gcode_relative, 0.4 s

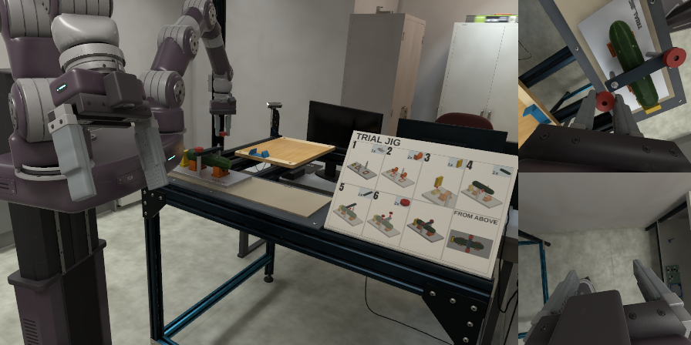R 337 -374 326, 39 -26 -88, -24 -95 18, 94. L 62 633 164, 1 0 -100, -84 -54 -1, 30. Base. Camera 593 -724 477, -26 92 -31, 96 28 4

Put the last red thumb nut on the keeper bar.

T1 G91 G1 X0.2 Y-0.3 Z-0.1
T2 G91 G1 X-6.8 Y-20.4 Z-17.5 A0.0 B0.0 C0.0 S20.4
